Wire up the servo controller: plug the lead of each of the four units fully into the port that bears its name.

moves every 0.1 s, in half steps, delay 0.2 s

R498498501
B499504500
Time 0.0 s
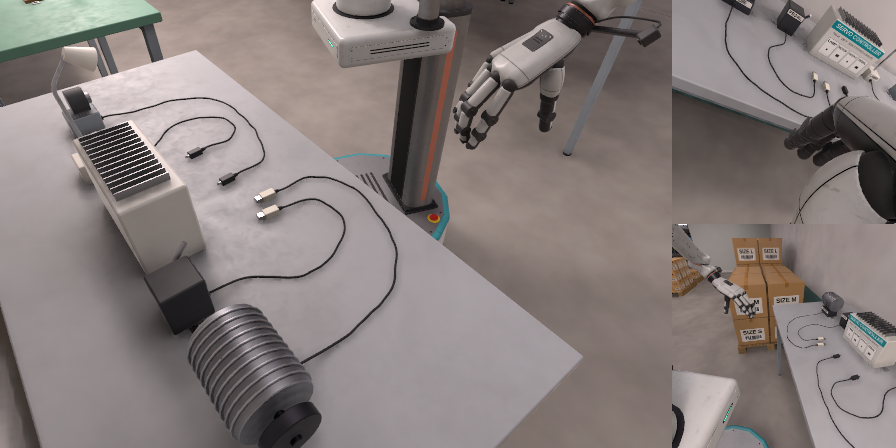C546 R582618429501600500404501471136t521485675i530648677m506649678r482650673l460647646e557510519

B496516500
B493531500
B490544500
B487552500
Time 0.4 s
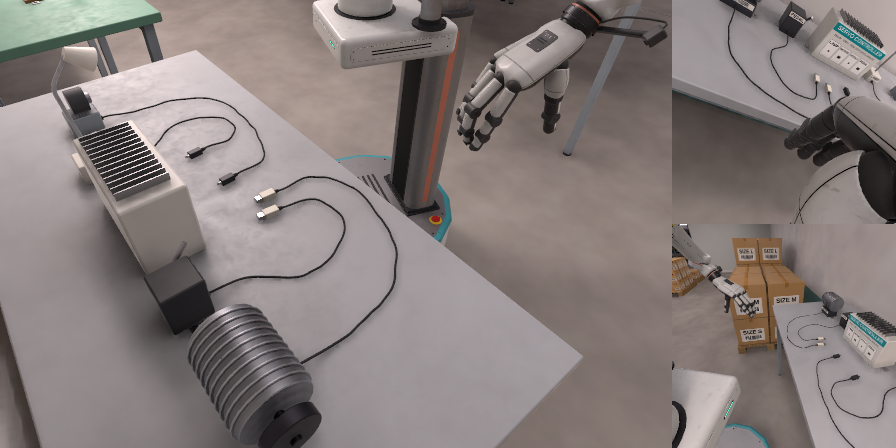C546 R585618425501600500404501471136t521485675i530648677m506649678r482650673l460647646e559510516

B487554500
B488552500
B490544500
B492531500
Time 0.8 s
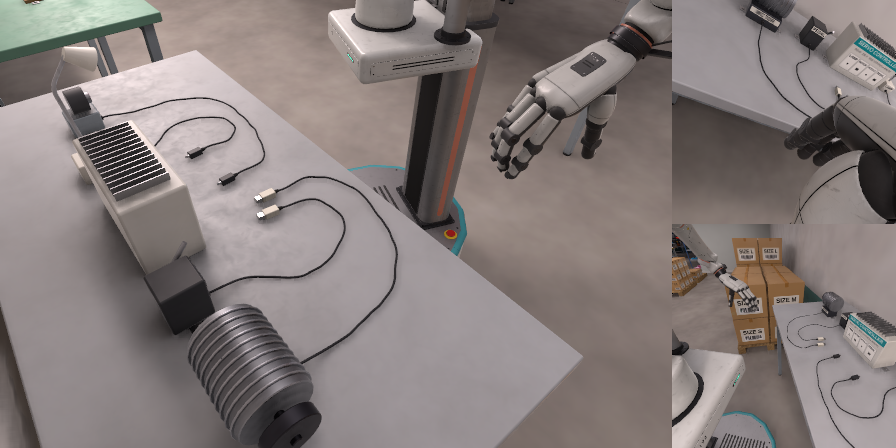C546 R598618402500600500404500471136t521485675i530648677m506649678r482650673l460647646e573510492

B496517500
hold
hold
hold
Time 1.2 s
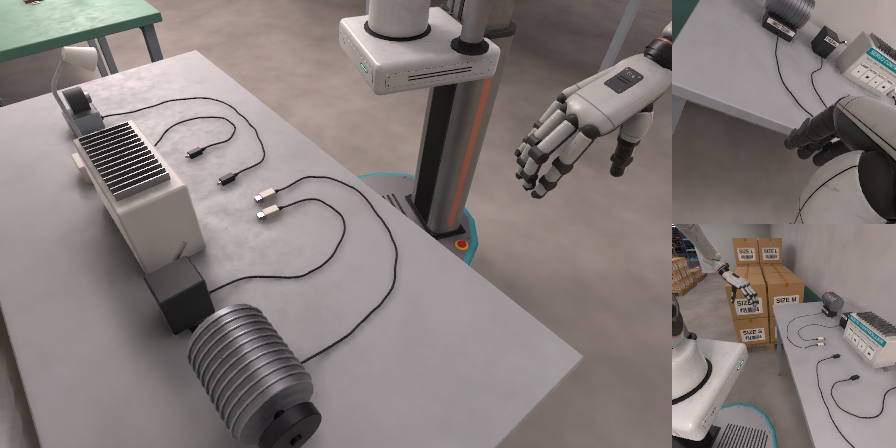C546 R603618394500600501404500471136t521484675i530648677m506649678r482650673l460647646e577509485

hold
hold
hold
R497498502
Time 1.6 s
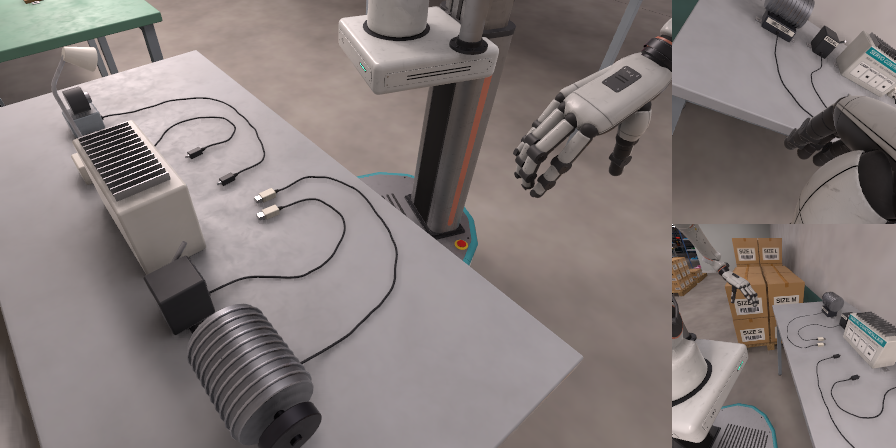C546 R602618395500600500404500471136t521484675i530648677m506649678r482650673l460647646e577510485

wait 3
Ri498500500m500488500r500497501
Ri496500500m500457491r500465500l501486506
Ri493500499m501425462r501423476l505444506
Ri494500499m503431441r503418439l510413476
Rm506461441r503447429l508429440
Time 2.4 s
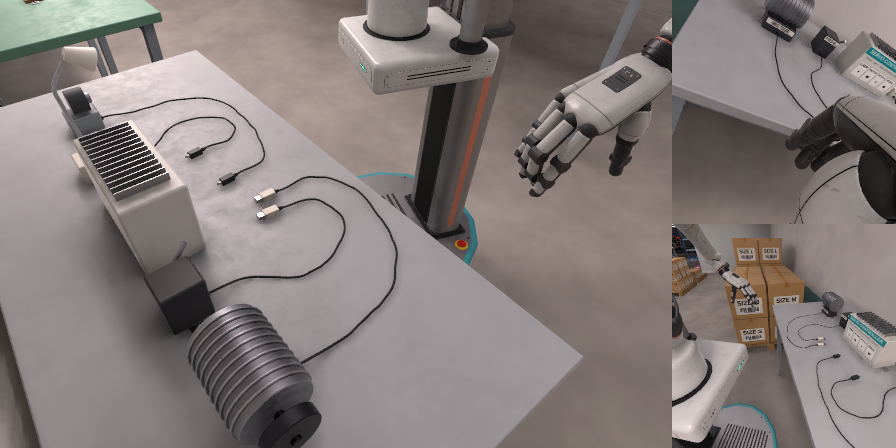C546 R602618395500600500404501471127t521485675i527648677m505618673r482627674l461638650e577510485

Rm503488471r503484452l504466438
Rm500497490l501497463
Rm500499495l501500491
Rr500500497l501500497
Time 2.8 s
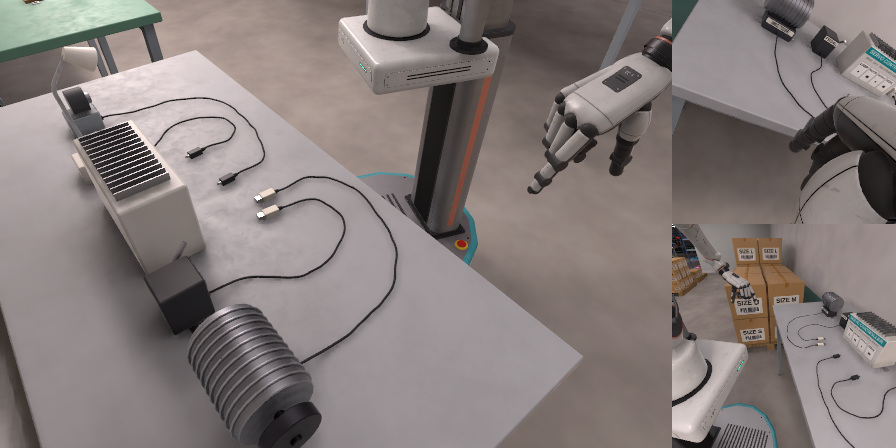C546 R602618395500600500404500471100t521484675i522648676m509562611r486556599l469554589e577510485

R485500503500504500500t500505501i499487502r500501495l500501497
R462502504498510501500t500511501i499482502
R442502504496514501500t500512501i500483501
R429502503496518501500t500513500i500487500
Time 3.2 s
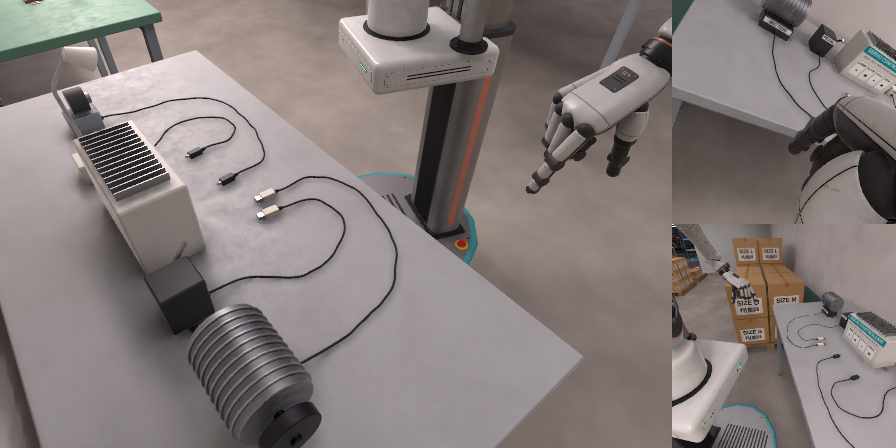C546 R600619395500600500404500473093t522487676i521641677m509562606r486557595l470555585e577510485

R426504505497520502500t500512500i500487500
R424506506497520502500t500513500i500487500
R424506506497518502500t500513500i500487496
R427504506497518502500t499512500i500488488
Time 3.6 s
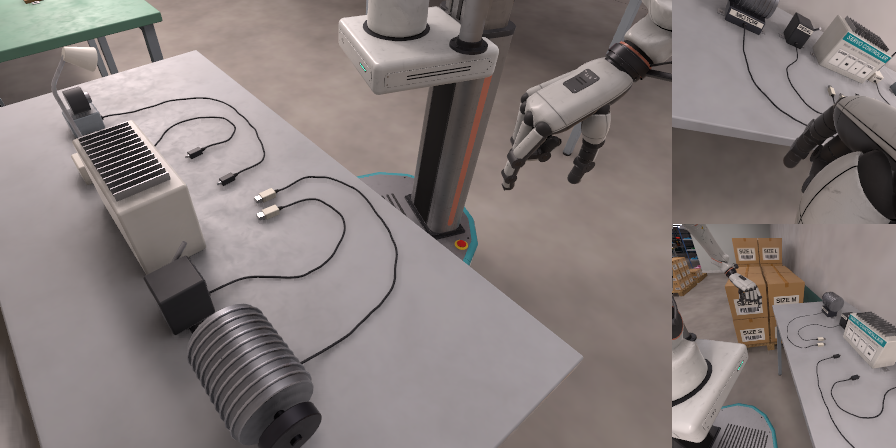C546 R585620396499600497401499486066t522504676i521621678m509562606r486557594l469556585e572507484

R426504505495520503500t500510499i502488480
R426504505495520503500t500509494i502489483
R426506505498520504500t500510487i502490491
R426506505498520504500t501509484i501496498
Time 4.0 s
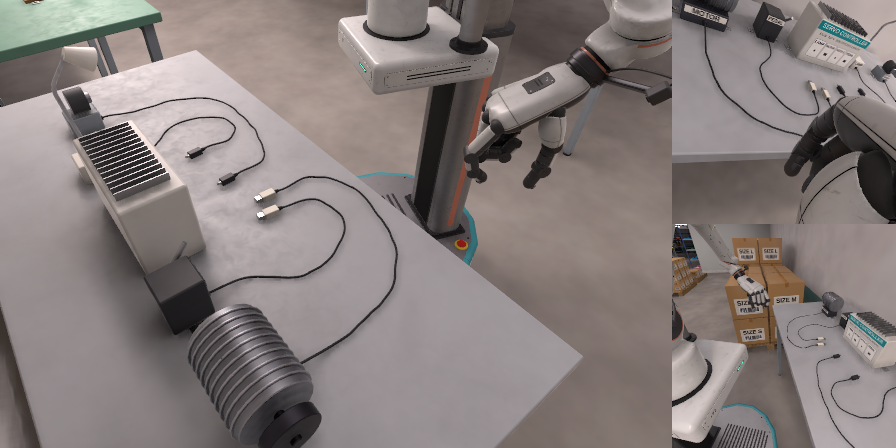C546 R567621396497600494400497502040t522520675i523601658m509562606r486557594l469556585e564504484

R427506506497520502500t500505490i501495500
R429504505497518502500t501507490
R429504505495518503500t502511494i500497500
R426506505495520503500t500505499i500496499m500500498r500500499l501500499
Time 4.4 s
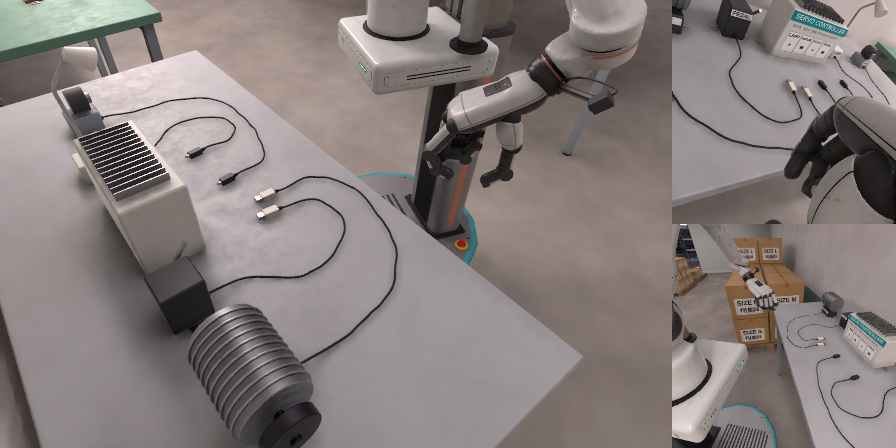C546 R553623397496600492401497515028t522529660i524595656m509562606r486557594l469556585e560503482

R429504505497520502500t500498499i500499500m500500499r499500500l501500500
R427506506498520504500t500498499
R429506505498520504500t501500498
R429506505495520503500t501506499
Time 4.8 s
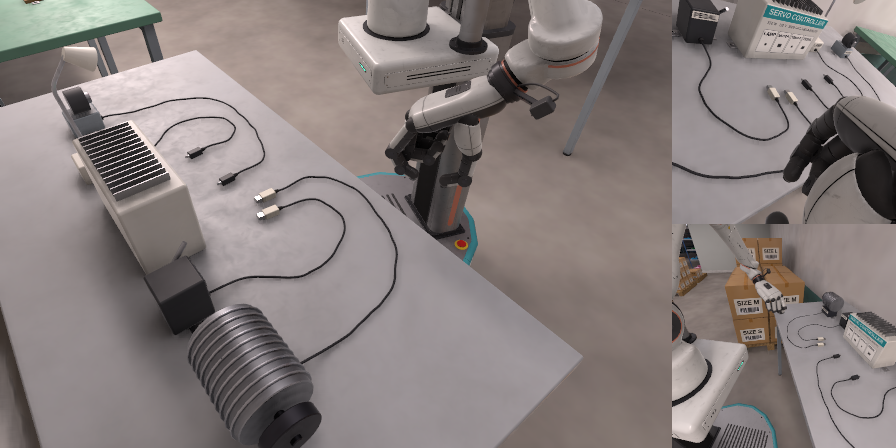C546 R535624398492599490405496532022t523534656i525592656m509561605r486557594l470556584e553503480

R429504505495516503500t501508498i501494498m500500499r500500498l500500499
R427506506497514502500t501504500i500501500m500500501r501500500l500499500
R426506505498514501500t500503499i500497499m500501500r500500499l500500499
R429506505497514502500t500499501i499503501m500500501r500500501l501500501
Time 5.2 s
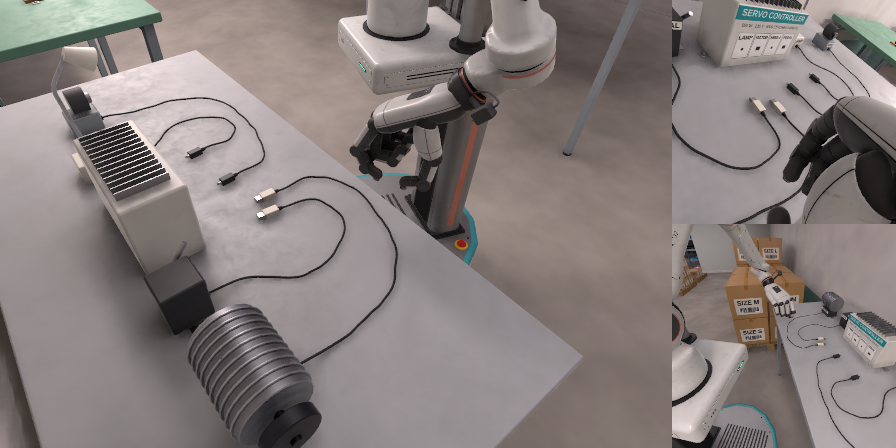C546 R519626399490599489410496544013t524541654i525590655m509561604r486557593l470556584e546504478

R426506505498514504500
R429508505498514504500
R429510505497514502500
R430510504497514502500
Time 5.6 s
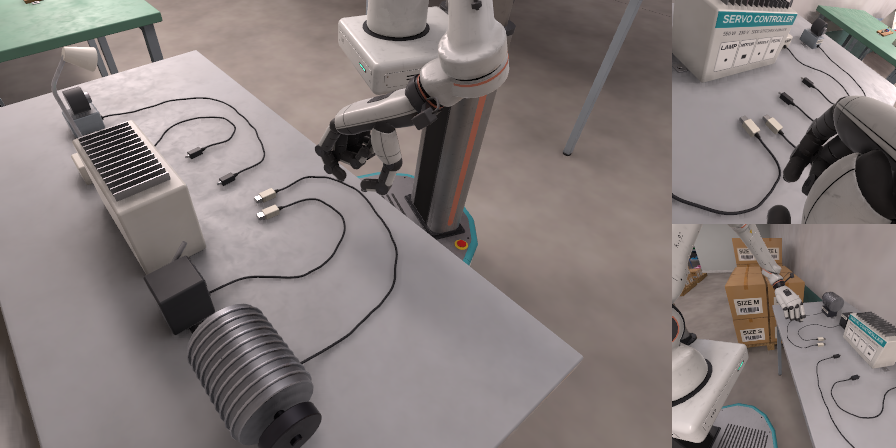C546 R505627399488599489415495552015t524541655i524592656m509561605r486557594l470556585e542505477

R430510504495516503500
R431514506495518503500
R431516506495520503500
R430520504495524503500
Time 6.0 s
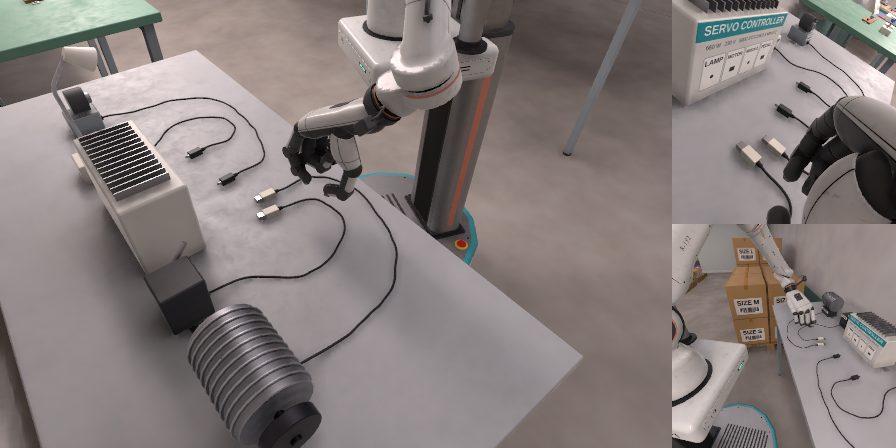C546 R488631400485598487423496563015t524540655i524592656m509561605r486557594l470556585e533508473

R440524505495528503500
R449530503493532505500
R463532503493528505500
R479532505495520503500
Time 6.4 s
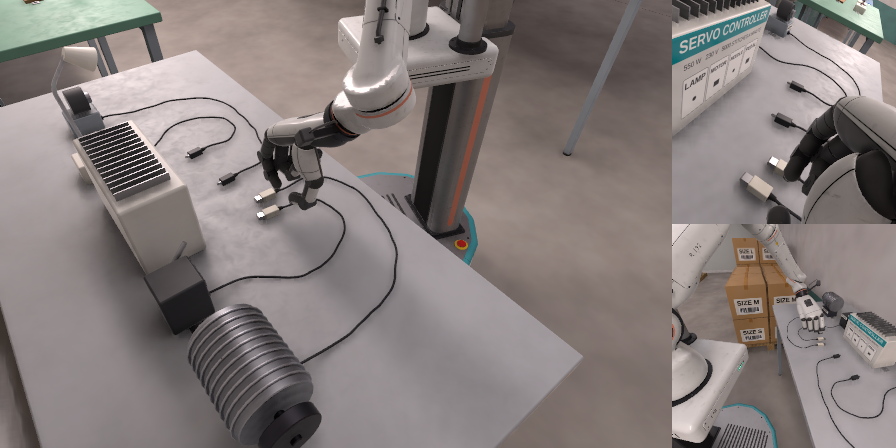C546 R475635400481597488435497576015t524540655i524593656m509561605r486557594l470556585e527513469

R492522503497512502500
hold
hold
hold
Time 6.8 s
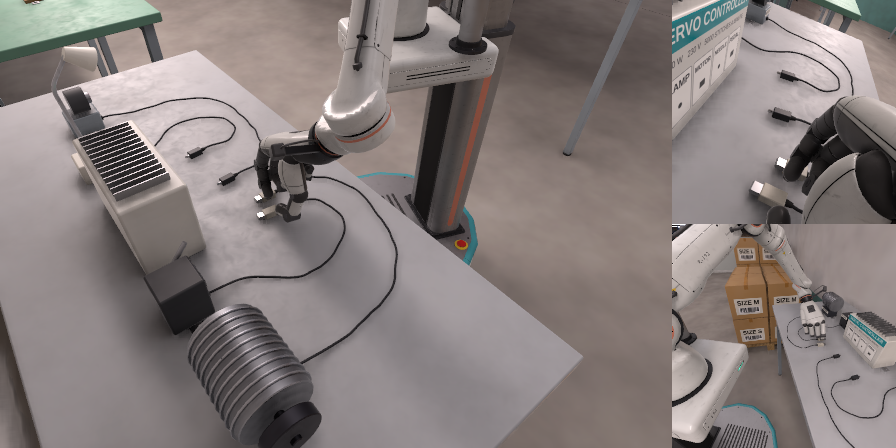C546 R471641401477597488447498585015t524540655i524593656m509561605r486557594l470556585e524521465

hold
R501498502
hold
R502496503
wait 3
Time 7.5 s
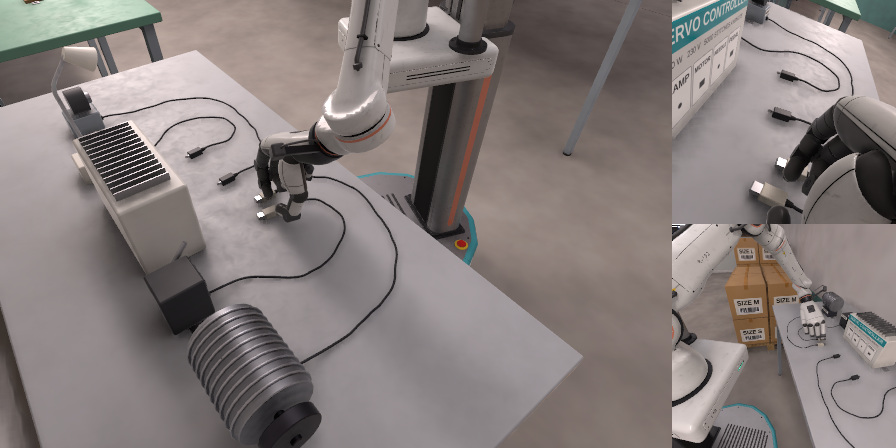C546 R471641401477597488446498584015t524540655i524593656m509561605r486557594l470556585e524520465

R499500503t500502500i500499500
R496504505t501505499i501496499m500500498r500500498l500500498
R495506506t500502500i500499500m499500500r500500499l500500499
R495506506t500504499i500496499m500500498r500500498l500500498
R496506505500502500500t500499500i500500501m500500501r500500501l500500501
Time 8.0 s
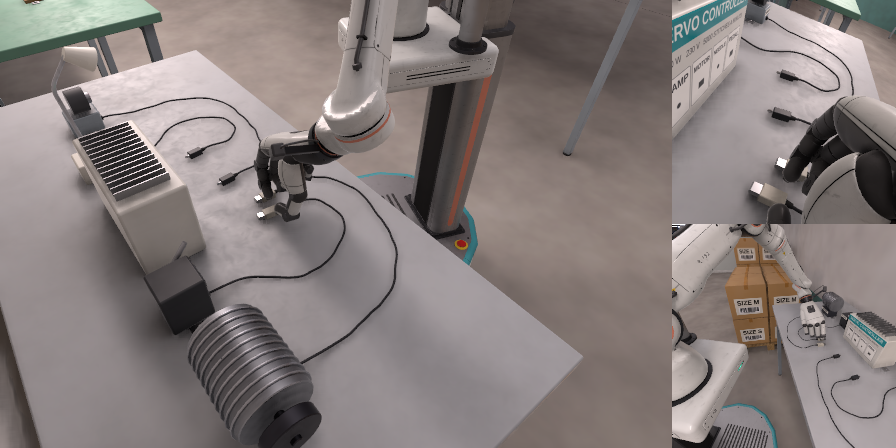C546 R470642401477597488446498584011t525543654i525590656m509561604r486557593l470556584e524520465

R496508505t500500499i500498499m500501500r500501500
R498508504t500498501i500501501m500501502r500500501
R501510502i500501500
R503508501m500500501
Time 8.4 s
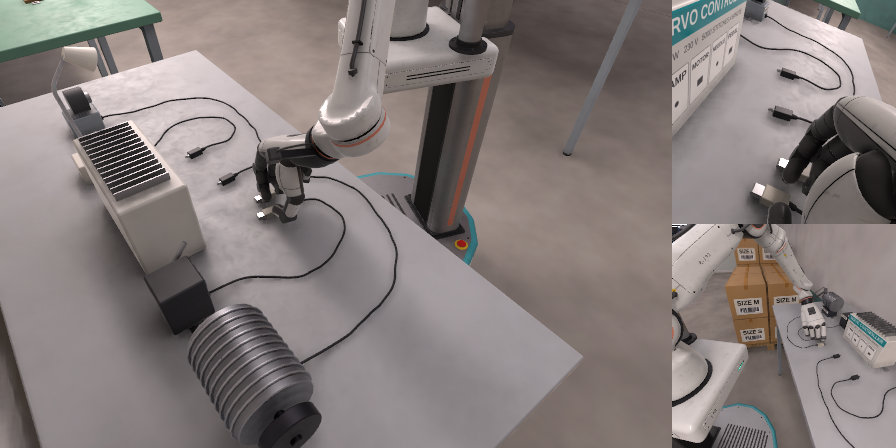C546 R469644402477597488447498585011t525544654i525589656m509562604r486557593l469556584e523521464

R503506498
R505506497
R505506497
R503508498
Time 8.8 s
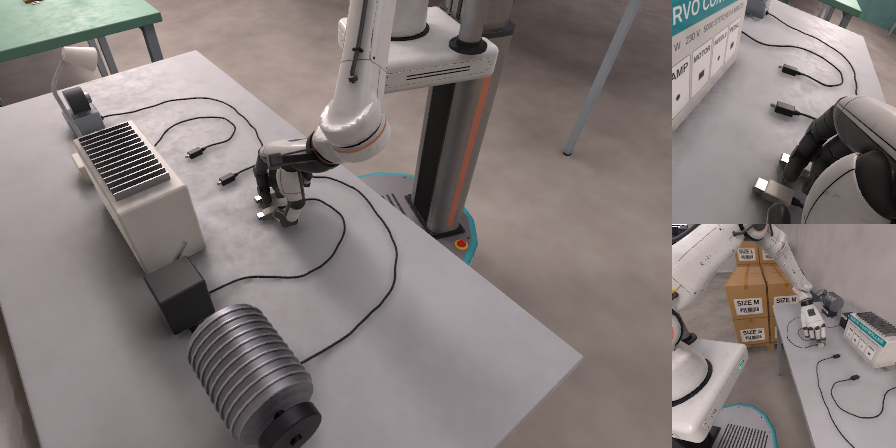C546 R470646401477597488447498585012t525543655i525591656m509562605r486557594l469556584e523523463

R499498503
hold
R499498503
hold
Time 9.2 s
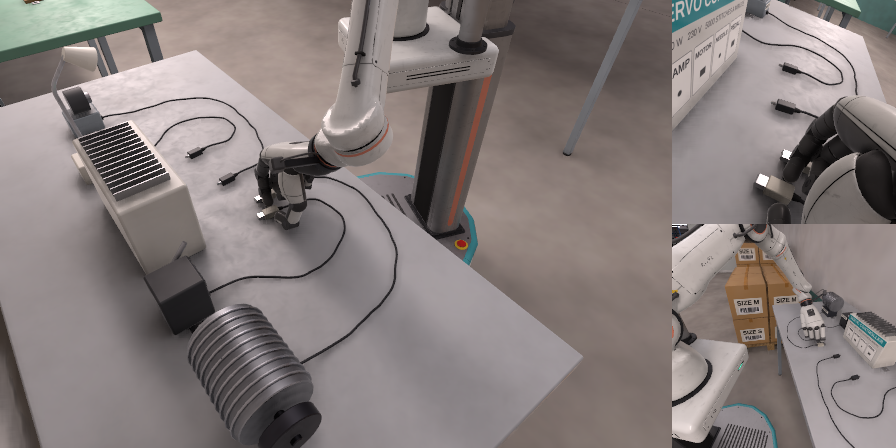C546 R470646401477597488447498585012t525543655i525591656m509562605r486557594l469556584e523524463

hold
hold
R501498502
R501502502
R503504501
R501498502
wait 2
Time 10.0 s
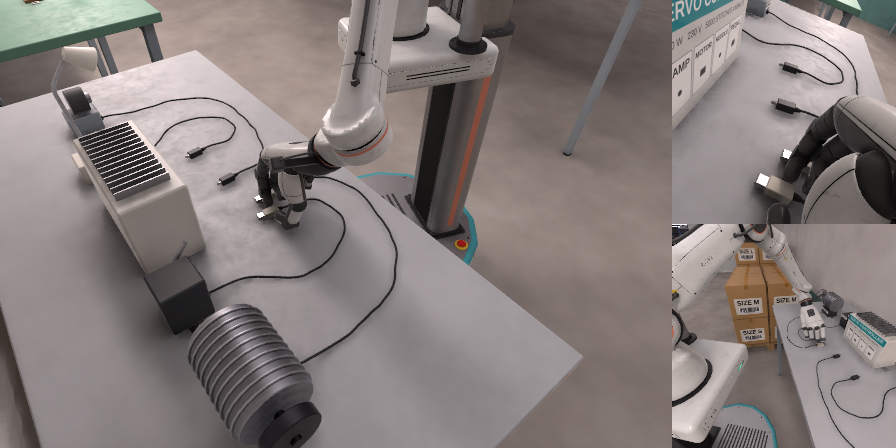C546 R470646400477597488447498585012t525543655i525591656m509562605r486557594l469556584e523524463

hold
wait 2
Rt500502499i500498500
R502496499
R505494497t500506498i500495498m500500497r500501497l501500498
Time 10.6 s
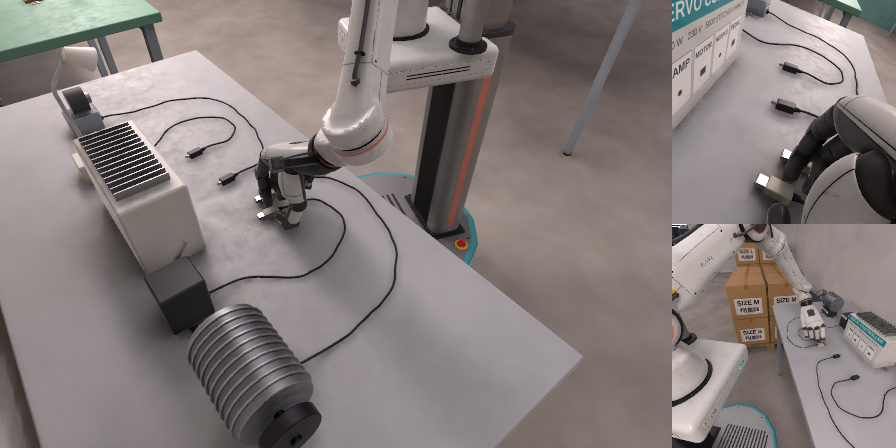C546 R470646400477597488447498585012t525543655i525591656m509562605r486557594l469556584e523524463

R505496494t501509497i501493497m500499495r500500496l501501496
R507498493t500499501i500500501m500500501r500500501l501500501
R506498491l500500502
R507498493i499503502
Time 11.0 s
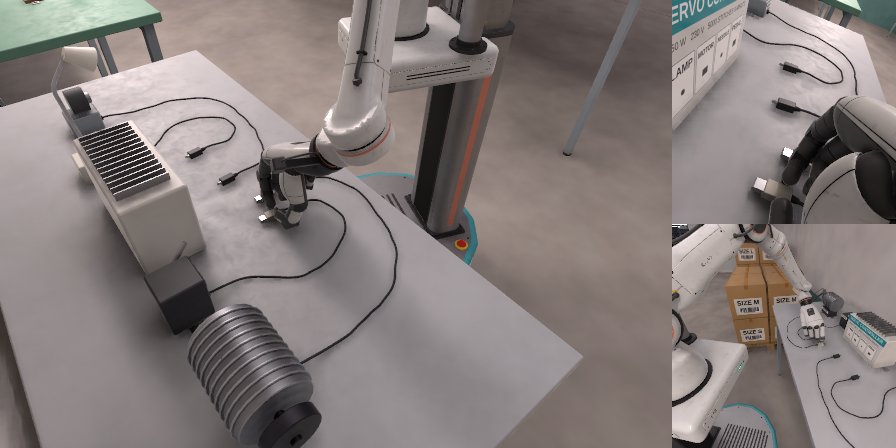C546 R471646399477597488447498585002t525550653i525585655m509561602r486557591l470556582e524524462

R505500494l500500501
R505502494
R504506495
R503508498
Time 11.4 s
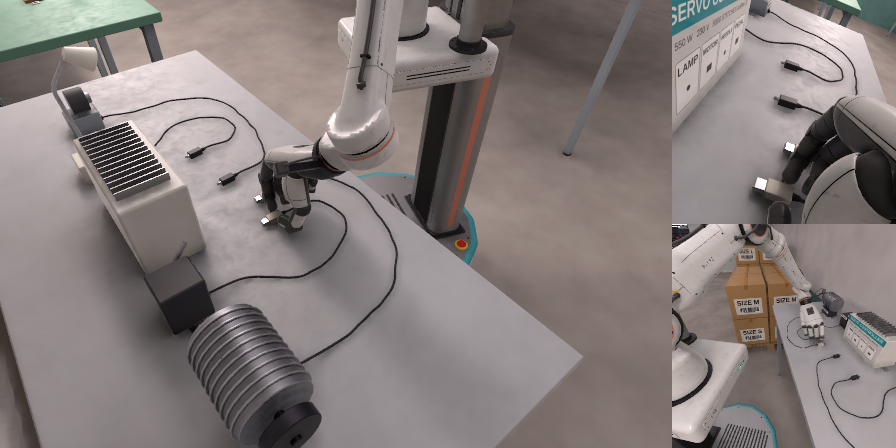C546 R472646397477597488447498585010t525544655i525589657m509561605r486557594l470556585e524526462

R501510502
R499508503
R499498503
hold
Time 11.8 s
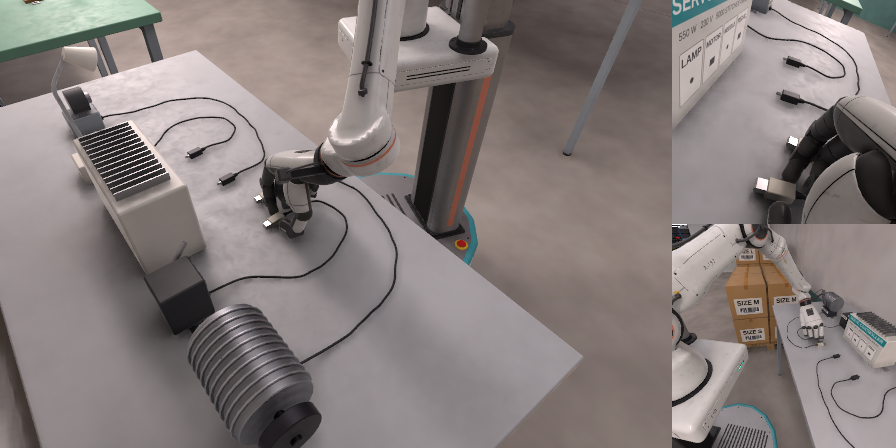C546 R473648396477597488447498585010t525544654i525589657m509561605r486557594l470556585e524527461

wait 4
Rt499503500i500498500
Rt500506500i501495500
Ri501495500
Ri501494500
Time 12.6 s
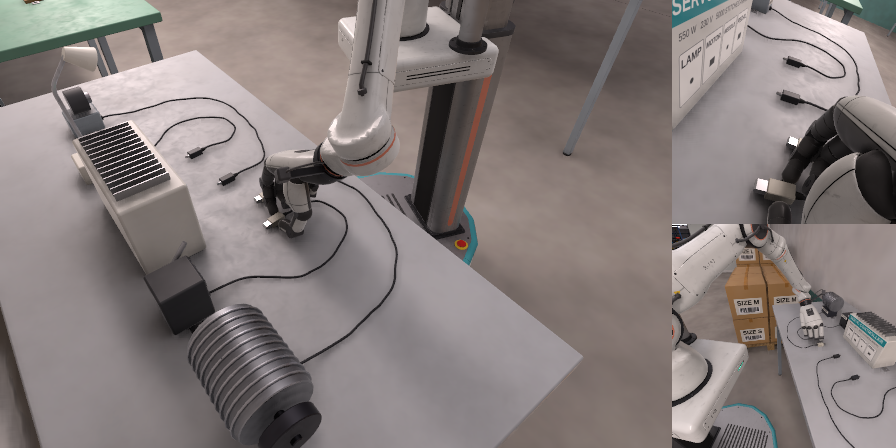C546 R473648396477597488447498585009t525545655i525589657m509561605r486557594l470556585e524527461

Rt500498500i500498499
Rt500502498i500495497m500500498r500500498l501500498
R501498502t500507496i501492495m500499495r500500496l501500496
Rt501510495i502491495r500500496
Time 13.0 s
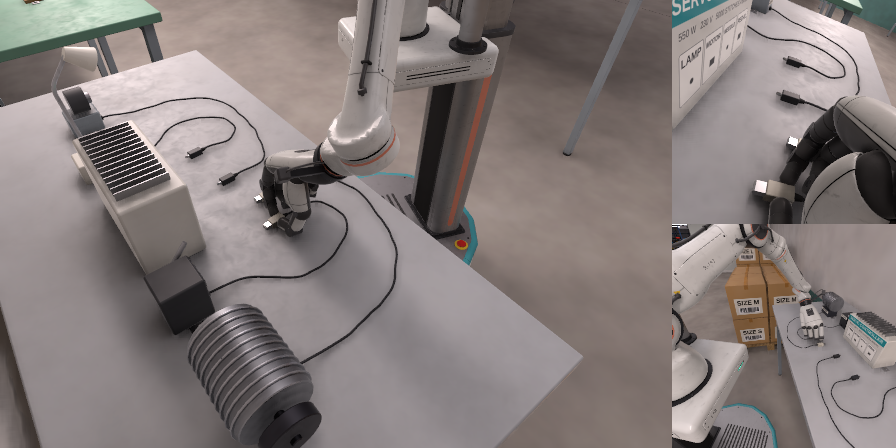C546 R473648396477597488447498585003t525548655i526584658m509562605r486557594l470556585e524527461

R501496502t501509496m500500495r500500496l501501496
R501482502t501509497i502491496m500500495r500500496l501501496
R498462504r500500496
R478456520500498500500m500500496r500501496l500501497
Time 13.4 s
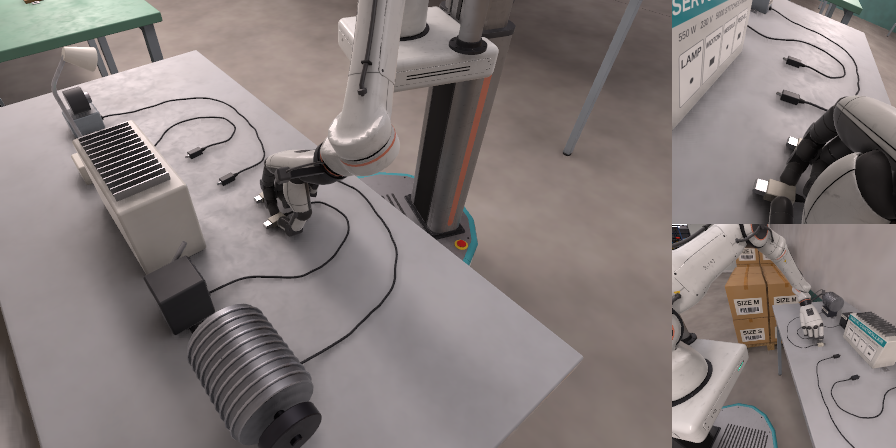C546 R473648396477597488447498585001t525549653i526583656m509561600r486557590l470556581e524527461

R451460541500498500500m500500496r500501496l500501497
R431476555499498498500
R420488560m500501496r499501496l500501497
R416494565500498500500
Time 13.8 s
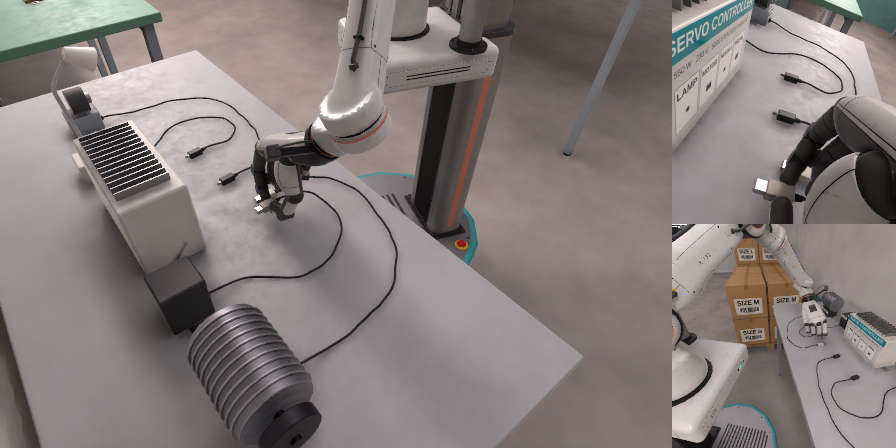C546 R465639402477597487446499584001t525550654i526583656m509561594r486558584l470558576e520518467

R419494563501498502500
R418494564501498502500m500502498r500502498l500501499
R419494563
R424494559
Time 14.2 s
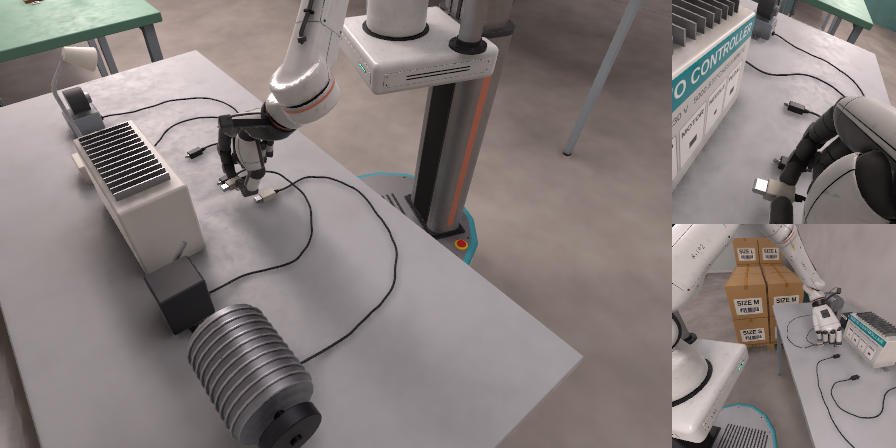C546 R449638414478597486444499583002t525550654i526583656m509562591r486558581l469559573e514513473

R436494551501498502500r499502499
R452496540
R466496528
R483496514
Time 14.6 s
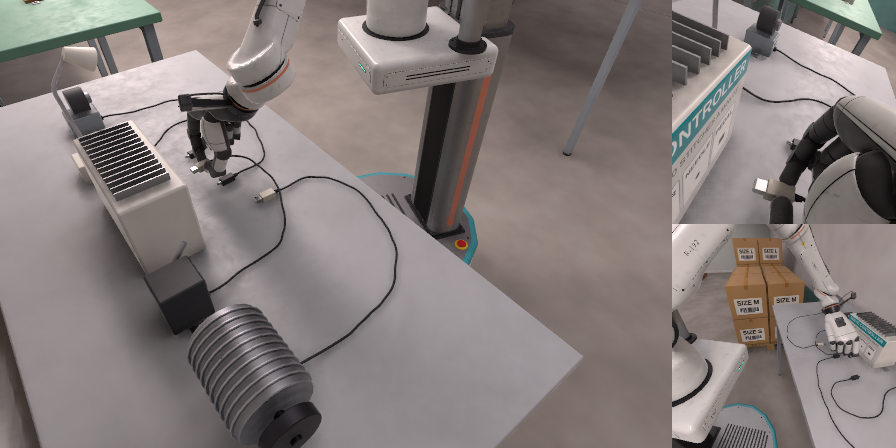C546 R433637426479597486443499582003t525550654i526583656m509564589r486560580l469559573e507510479

hold
hold
hold
hold
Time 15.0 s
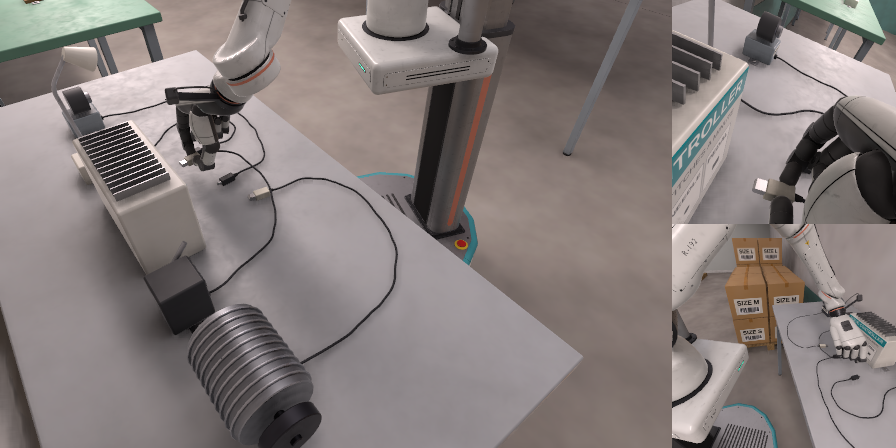C546 R428637430478597487443499582002t525550654i526583656m509564589r485561579l469560572e505510481

hold
hold
R488498496500502500500
R476498490500506500500
R467498484502508499500
